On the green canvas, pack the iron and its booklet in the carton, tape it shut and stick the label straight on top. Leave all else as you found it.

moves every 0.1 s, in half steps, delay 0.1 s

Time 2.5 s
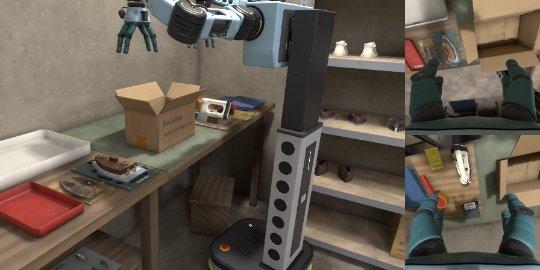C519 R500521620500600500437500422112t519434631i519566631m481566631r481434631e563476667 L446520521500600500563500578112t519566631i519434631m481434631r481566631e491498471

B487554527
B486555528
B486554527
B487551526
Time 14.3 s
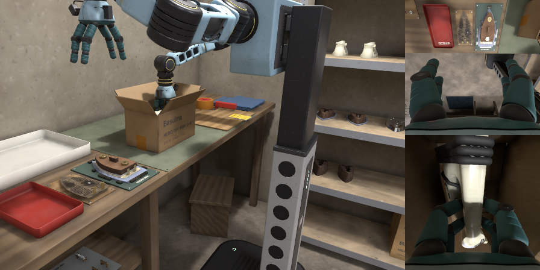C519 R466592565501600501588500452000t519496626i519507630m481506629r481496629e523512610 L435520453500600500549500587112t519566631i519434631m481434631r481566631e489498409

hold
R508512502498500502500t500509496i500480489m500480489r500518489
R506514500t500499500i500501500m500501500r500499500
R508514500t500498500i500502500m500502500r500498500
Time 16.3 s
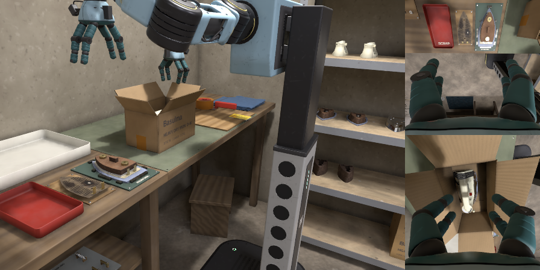C519 R475552575498600500580501440065t518459631i519541631m481540631r481459631e532492624 L435520453500600500549500587112t519566631i519434631m481434631r481566631e489498410

R612496594500546496500
R612500594500546496500e626498559
R612502592500548496500
R612504592500548496500
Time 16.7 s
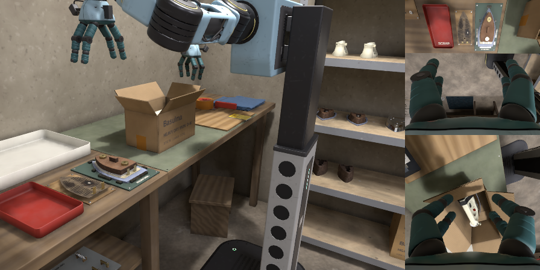C519 R491551589499600500564501423065t518459631i519541631m481540631r481459631e551492637 L436520454500600500549500587112t519566631i519434631m481434631r481566631e489498410

R614510595500548496500
R610522594500548498500
R607538590498550498500
R601556586498550498500
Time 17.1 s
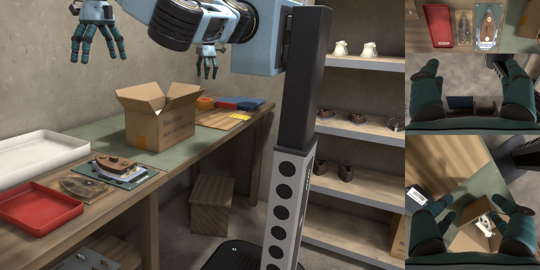C519 R511553606499600500537501407065t518459631i519541631m481540631r481459631e576493642 L436520454500600500549500587112t519566631i519434631m481434631r481566631e489498409

R597572584500550496500
R593580580500548496500
R589584580502548498500
R589584578502548498500
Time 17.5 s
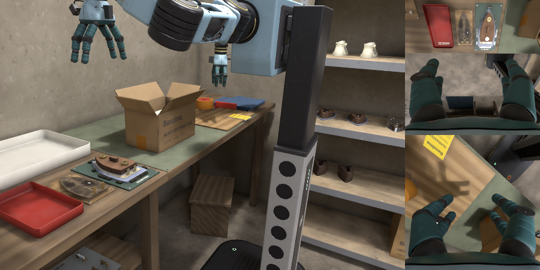C519 R526565620500600499510499400065t518459631i519541631m481540631r481459631e597497640 L436520454500600500549500587112t519566631i519434631m481434631r481566631e489498410

R589584578502546498500
R587584577502546500500
R587584577502546500500
R587584577502548500500
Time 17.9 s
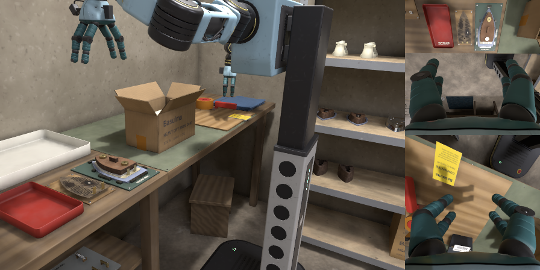C519 R540579634500600499482499402065t518459631i519541631m481540631r481459631e611498634 L436520454500600500549500587112t519566631i519434631m481434631r481566631e489497410

R587584575500546500500e527502481
R577586569502542500500e512506490
R568588559502536500500
R544588540502524500500
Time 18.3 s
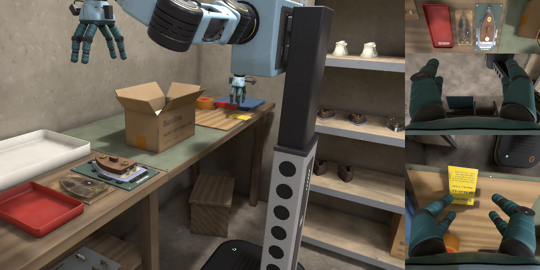C519 R553594646500600499458499409065t518459631i519541631m481540631r481459631e616498631 L436520454500600500549500587112t519566631i519434631m481434631r481566631e489498410

R525582521
R510556506
R504528500
hold
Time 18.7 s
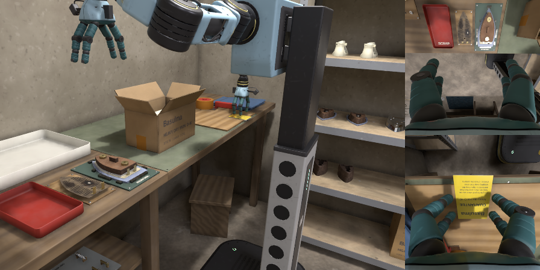C519 R557606650500600500451500413065t518459631i519541631m481540631r481459631e612500633 L436520454500600500549500587112t519566631i519434631m481434631r481566631e489498410

hold
hold
hold
hold
R500500500
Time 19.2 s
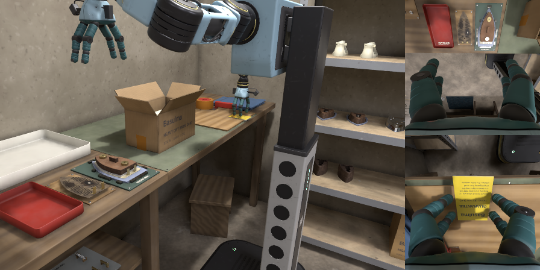C519 R557607650500600500451500413065t518459631i519541631m481540631r481459631e611500634 L436520454500600500549500587112t519566631i519434631m481434631r481566631e489498410

R500500500
R500500500
R500500500
hold
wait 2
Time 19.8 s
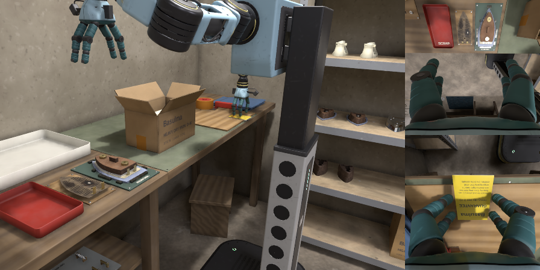C519 R557607650500600500451500413065t518459631i519541631m481540631r481459631e611500634 L436520454500600500549500587112t519566631i519434631m481434631r481566631e489498410

R502500500500502500500
R502504498
R502510498
R500512498
R500514498
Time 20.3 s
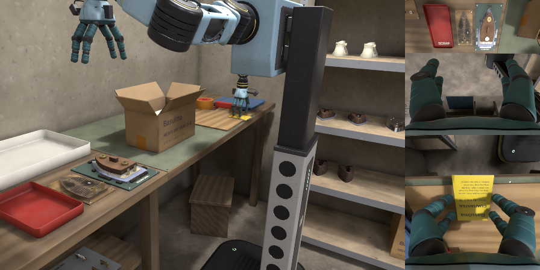C519 R557608650500600500450500413065t518459631i519541631m481540631r481459631e610500634 L436520454500600500549500587112t519566631i519434631m481434631r481566631e489498410

R502514498
R502514498
R502514498
R502514500
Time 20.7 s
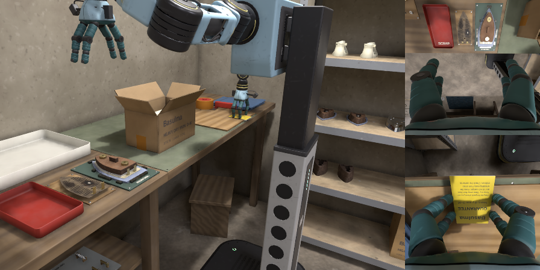C519 R557610650500600500450500413065t518459631i519541631m481540631r481459631e609501635 L436520454500600500549500587112t519566631i519434631m481434631r481566631e489498410

R502512500
R502498500i500499501
Rr500501500
Rt500501501m500499500
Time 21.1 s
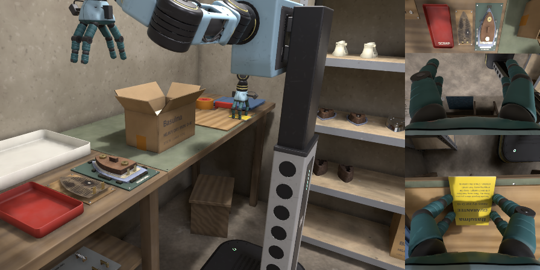C519 R557611650500600500450500413066t518459631i519542631m481541631r481458631e608501635 L436520453500600500549500587112t519566631i519434631m481434631r481566631e489498410

hold
Ri500498500
Rr500502500
Rt500499500i500501500m500500499r500506500
hold
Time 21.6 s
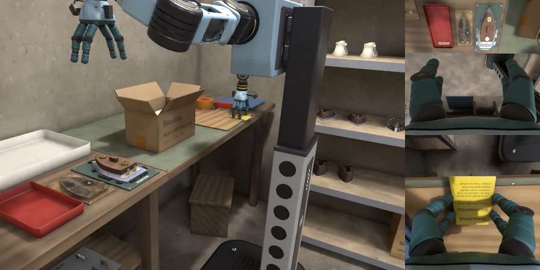C519 R557611650500600500450500413066t518459632i519542631m481541631r481460631e608501635 L436520454500600500549500587112t519566631i519434631m481434631r481566631e489498410

Rr500505500
Rr500505500
Rm500500501r500505500
R500502498r500505500
Rr500505500
Rr500505500
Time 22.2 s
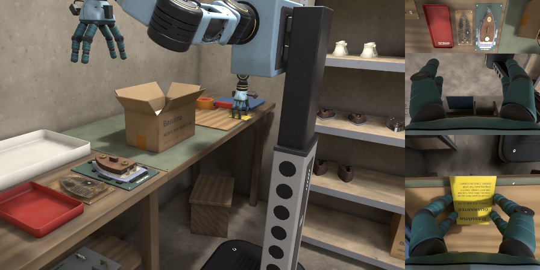C519 R557611650500600500450500413068t518459631i519543631m481541631r481464631e608501635 L436520454500600500549500587112t519566631i519434631m481434631r481566631e489498410

hold
R502500498t500502500i500497500m500496500r500503500
Rt500504500i500493500m500492500r500507500
R502502500
R502502500t500504499i500493499m500493499r500507499
hold
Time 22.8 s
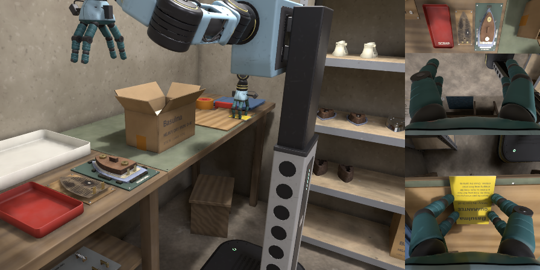C519 R557611650500600500450500413062t518461631i519539631m481537631r481466631e608501635 L436520454500600500549500587112t519566631i519434631m481434631r481566631e489498410

Rr500507499
Rt500501500
R502500498
Rm500497500
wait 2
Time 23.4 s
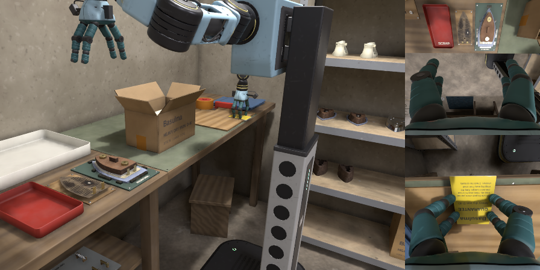C519 R557611650500600500450500413055t518464631i519535630m481535631r481467631e609501635 L436520454500600500549500587112t519566631i519434631m481434631r481566631e489498410

R502494498
R502484498
R502466500
R500446500
R500414500
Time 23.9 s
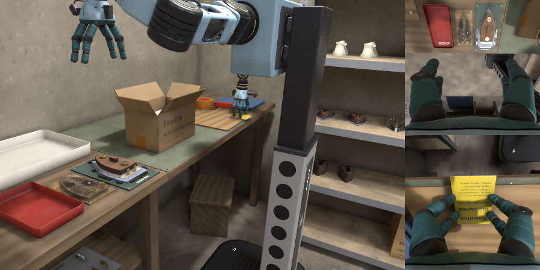C519 R557608650500600500450500413055t518464631i519536631m481536631r481467631e610500634 L436520454500600500549500587112t519566631i519434631m481434631r481566631e489498410

R500390498
R494374492
R490388488
R490428490
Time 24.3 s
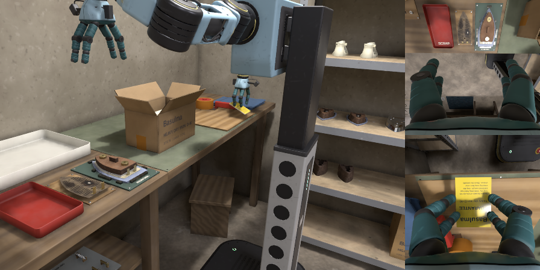C519 R556592650500600500450500414054t518464631i519534630m481536631r481468631e618496629 L436520454500600500549500587112t519566631i519434631m481434631r481566631e489498410

R496468494
hold
hold
hold
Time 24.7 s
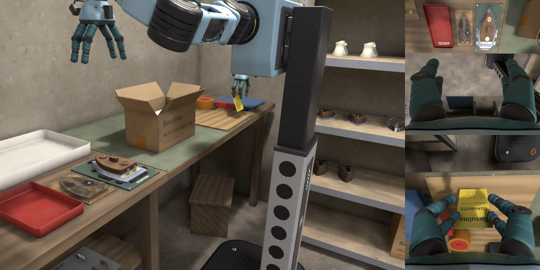C519 R555583649500600500450500413054t518464631i519534630m481536631r481468631e621495627 L436520454500600500549500587112t519566631i519434631m481434631r481566631e489498410

hold
hold
hold
hold
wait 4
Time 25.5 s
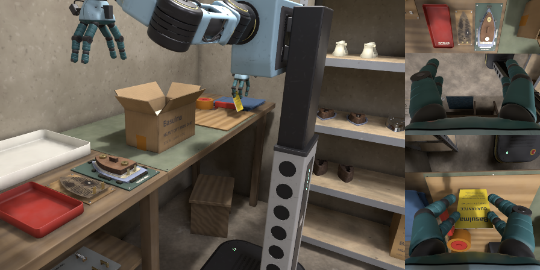C519 R555583649500600500450500413054t518464631i519534630m481536631r481468631e621495627 L436520454500600500549500587112t519566631i519434631m481434631r481566631e489498410

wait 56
R479470481
R455442462
R438418448
R432412441
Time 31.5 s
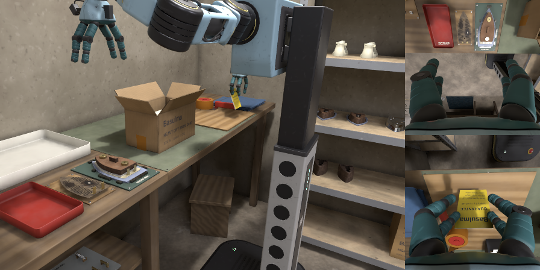C519 R551577645500600500450500413054t518464631i519534630m481535631r481469631e621495628 L436520454500600500549500587112t519566631i519434631m481434631r481566631e489498410

R430410441t500506500i500495500m500493499r500508499
R430410441t500505501i500495501m500496501r500503501
R432410443t500505501m500495501r500503501
R430410441t500505500i500496500m500496500r500503501
